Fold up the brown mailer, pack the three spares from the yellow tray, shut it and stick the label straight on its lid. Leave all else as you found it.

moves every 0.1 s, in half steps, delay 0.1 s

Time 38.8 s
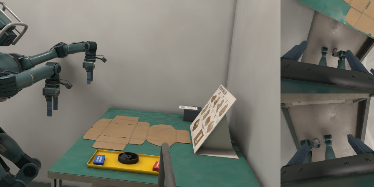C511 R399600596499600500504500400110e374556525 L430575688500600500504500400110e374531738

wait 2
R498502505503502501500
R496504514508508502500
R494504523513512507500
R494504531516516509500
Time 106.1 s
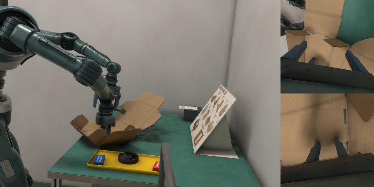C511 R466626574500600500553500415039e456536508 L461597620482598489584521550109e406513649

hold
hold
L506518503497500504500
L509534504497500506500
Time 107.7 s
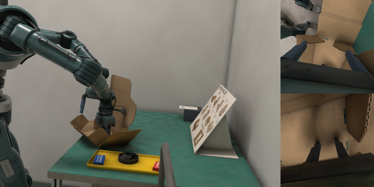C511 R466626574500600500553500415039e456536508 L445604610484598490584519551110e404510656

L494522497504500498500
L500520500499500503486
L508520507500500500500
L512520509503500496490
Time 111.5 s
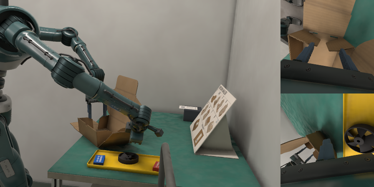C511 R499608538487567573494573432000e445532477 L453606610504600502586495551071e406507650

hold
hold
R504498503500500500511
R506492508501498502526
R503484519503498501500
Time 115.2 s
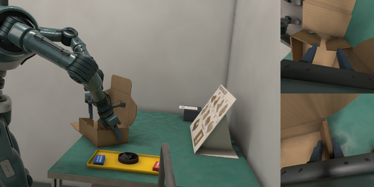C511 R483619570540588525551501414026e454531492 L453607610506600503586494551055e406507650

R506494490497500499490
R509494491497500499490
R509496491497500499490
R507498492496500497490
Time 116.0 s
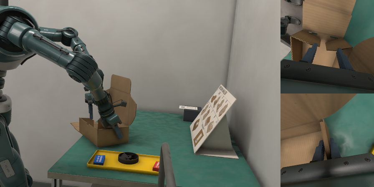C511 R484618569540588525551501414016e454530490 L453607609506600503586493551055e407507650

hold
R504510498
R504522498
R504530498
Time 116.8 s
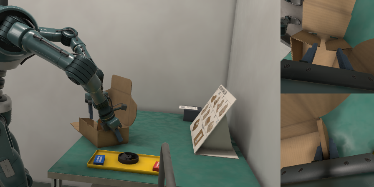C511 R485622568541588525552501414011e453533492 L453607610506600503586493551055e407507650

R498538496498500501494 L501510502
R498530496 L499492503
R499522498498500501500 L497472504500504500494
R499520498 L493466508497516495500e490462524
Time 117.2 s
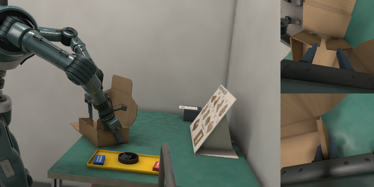C511 R485622568540588525552501414011e453533492 L452606610506600503586494551056e406505651

L485470515494528489487e480468543
L482478517493532488500e469490560
L481484515493534488494e460510569
Re500504509 L481486515493534488500e457522568
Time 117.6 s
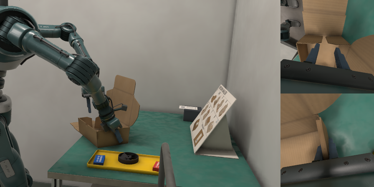C511 R485622568540588524551500414010e453533492 L448599613514599497594487532039e399502663

L479488516492532486493e452528562
L479488516492532486500e453512557
L478486514495534487495
L482486512495530487500
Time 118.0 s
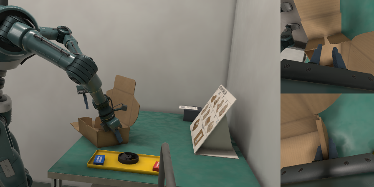C511 R485622568540588524551500414009e453532492 L443596616523596487597478508026e390504675

L483490511494526489500
L490494507497516495500
hold
hold
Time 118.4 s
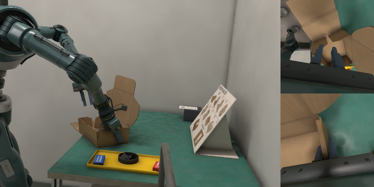C511 R485622568540588524551500414009e454532492 L440593618528594481595471493025e385503680

hold
R497510499500500500507
R497500499500500500510
R497490499499500498504
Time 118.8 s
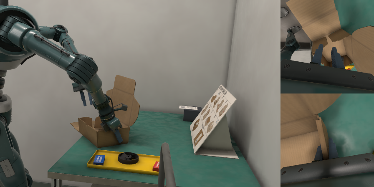C511 R484622568539589524551500414018e454532492 L440593618527594481596471493025e385503680

R500482500501500497500
hold
R501496502
hold
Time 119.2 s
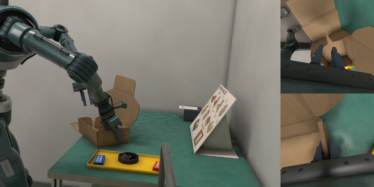C511 R484620568540588524551500414014e454531491 L440593618527594481596471493025e385503680

hold
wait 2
L505504497501490506511
L511508494504478512524
R500500500 L513510491505472513500
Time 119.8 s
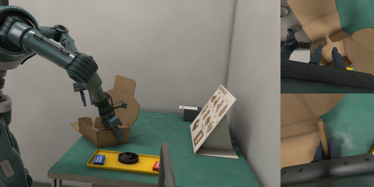C511 R484620568540588524551500414014e454531491 L441594618524596484597476501038e387504678

L515510490504470516525
L515512490505470518500e533506464
L515512490507468517520e534502461
L513510491506468515500
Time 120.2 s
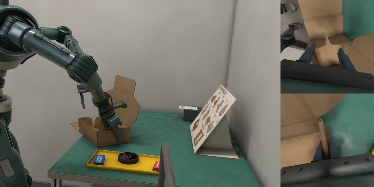C511 R484619568540588524551500414014e454531491 L445597615514599492596488524071e395505670

L513508491506470515518
L515510490507470517500
L512516489506470515509
R500502500 L509526491504478512500
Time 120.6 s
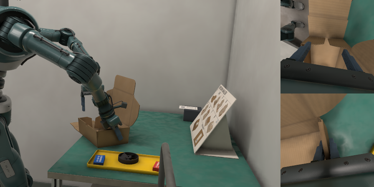C511 R484619568540588524551500414014e454531491 L447599613503600499589498546093e400509662

L506538494501488506495
L504538498501494502500
R500500500500500500497 L501530502500498500490
R500496500 L501520502
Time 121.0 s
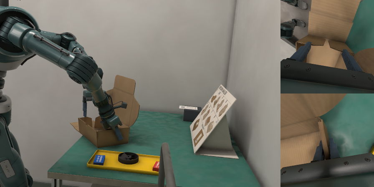C511 R484619568540588524551500414012e454531491 L448606612500600500586500551080e402514659

R502492499500500500497 L498514501
R504492498 L498514501
R504492498
hold
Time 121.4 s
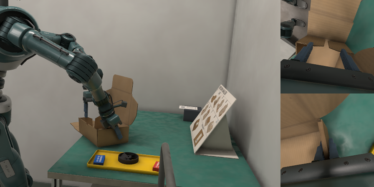C511 R484618568540588525552501414011e454531490 L448606612500600500586500551078e402514659

R504498498500500500497
R504498498500500500494
R503498496500500500495
R503500496500500500497
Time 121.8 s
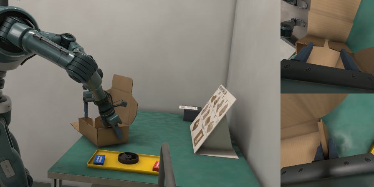C511 R484618568540588524552500414010e454531490 L448606612500600500586500551078e402514659

R504510498
R504522498
R502528499e498508510
R500534500e499512514
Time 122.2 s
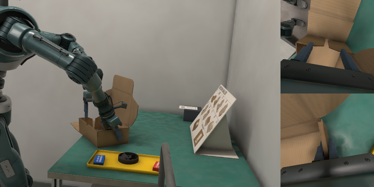C511 R484620568541588525552501414010e453532491 L449606612501600499586500551078e402514658

R499544498e499518514
R497542499
R499538498
R499534498500500500495 L498510501
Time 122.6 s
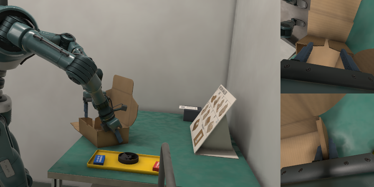C511 R485623568540588524551500414010e454533492 L448606612501600499586500551077e402515658

R499526498 L498496501501502502500
R500518500502500499500 L496480502502504499492e499476507
L498468505499512494500e491466521
L493470508496522488481e485468531
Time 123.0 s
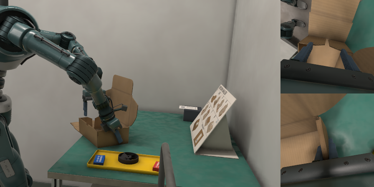C511 R484623568540589524551500414009e454532492 L447603613502600499588498547070e401511660

L491478509495528487500
L490486510495528487489
L490488510494528485500
L490488510495528487490
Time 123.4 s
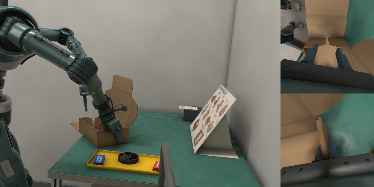C511 R484623568540589524551500414009e454532492 L445598615513599494596489527050e396506668

L490488510495528487500
L490490507495528487491
L489490508495528487500
L490488510495528487492
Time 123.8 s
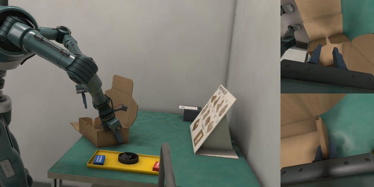C511 R484623568540589524551500414009e454532492 L442595617522597487598479507032e390505675

L491490509495524487500e473490526
L494492506496520488500e477490521
L496496502497512495500e488494511
hold
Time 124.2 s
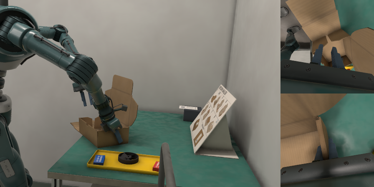C511 R484623568540589524551500414009e454532492 L440593618527594480595471493025e385503680

hold
hold
Re497510504 L488514507502510495497e481520515
L473526512504518486494e461542530
L461534516503522480500e443558537
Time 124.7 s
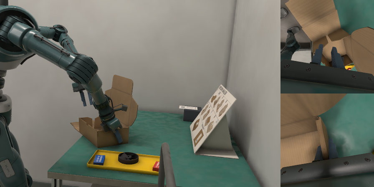C511 R484623568539589524551500414009e454532493 L438595619529594480594468487020e381507683

R500516500 L457538516504526478496e436554537
L453540518504528478500
L455538517504528478496
L453540518504526478500
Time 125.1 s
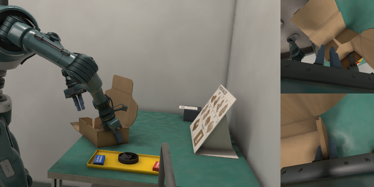C511 R484623568539589524551500414009e454532493 L428603623541588476583453469011e367517690

L453540518504526478500
L454538516506528477500
L454538516506528477496
L452538517504528478500
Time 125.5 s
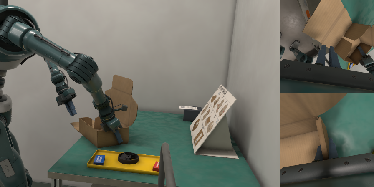C511 R484623568539589523551500414009e454532493 L417612626550581469564441451006e351525693

L455538517503526476495
L461546516501526477500
L468558517498524479500
L496570518491516484500
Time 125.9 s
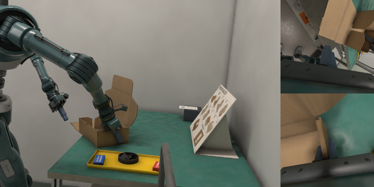C511 R484623568539589523551500414009e454532493 L408621630557572460542433439000e335534692

L520572521486508491500
L541544526488502495500
L553514531493500499500
L558500532
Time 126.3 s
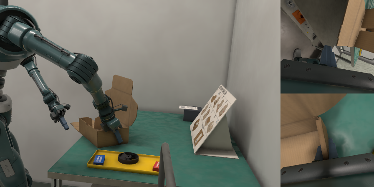C511 R484623568539589523551500414009e454532493 L413633635559564451533425443000e336543687

L561498533
L558498532499500498500e537502496
L559498534497500499500e535506493
L557498535
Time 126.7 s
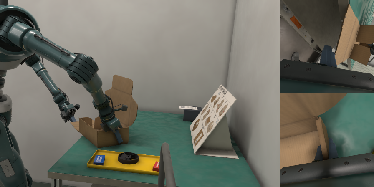C511 R484623568539589523551500414009e454532493 L425633643559563449533424444000e345543687

L557492531499500498500
L543470520497500499500
L526444511496500500510
L516426500495500498508
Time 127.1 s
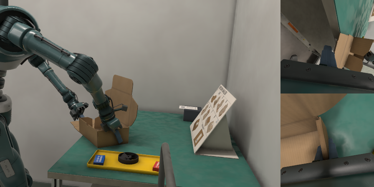C511 R485623568539589523551500414009e454532493 L436628648559562448532423445000e351539688

L511418492494502497520
L515418478492502498500
L520422469490502498525
L524436460492502498500
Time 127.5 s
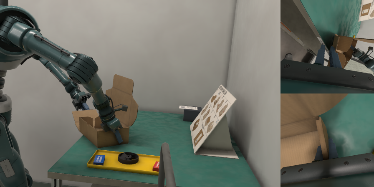C511 R485623568539589524551501414009e454532492 L439610645560558444530419449023e351528693

L529450453494502497522
L533460444e543474495
L538468439498500501517e558470489
L543480432500500500500e560486481
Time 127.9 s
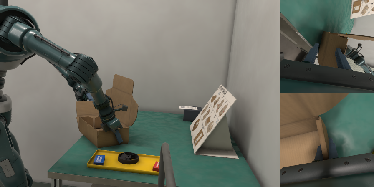C511 R485623568539589524551501414009e454532492 L445599634560555442528417452054e360522692

L544494426502500499510e563500473
L543508427505498502500
L540516435513494502500
L531520452522492504500e568484461
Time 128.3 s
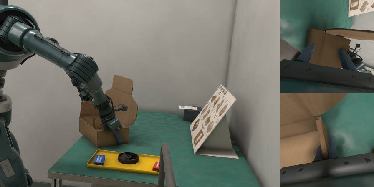C511 R485623568539589523551500414009e454532493 L455598618561557444530419450068e374522685

L520524469530492509500e567472460
L513524482532492510500e560470459
L509522488534492509500e552476458
L505522493537492510500e546480459
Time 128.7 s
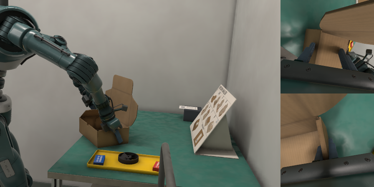C511 R485623568539589523551500414009e454532493 L459602612560570463538434435068e387516676

L503522494535494511500e543492457
L503522496535496511500e538496457
L502520499535496511497e532506458
L501520502533496512500e525516462
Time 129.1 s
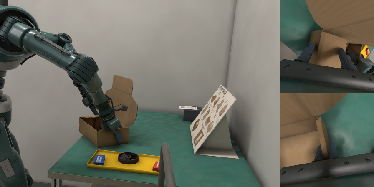C511 R485623568539589523551500414009e454532493 L459606611556582487545457422068e396516667

L502522504534498513493e526514456
L500524504535498515500
L498524505533498514494e527510449
L499522507524500512500e517514464
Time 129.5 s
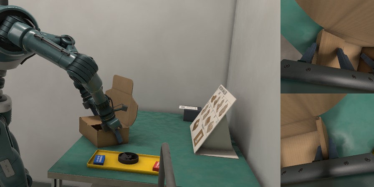C511 R485623568539589523551500414009e454532493 L459611611547587510550483415055e402518656

L498522508518500508485e509514475
L496528509514500509500e503526480
L496534509511500508480e494538489
L496528509
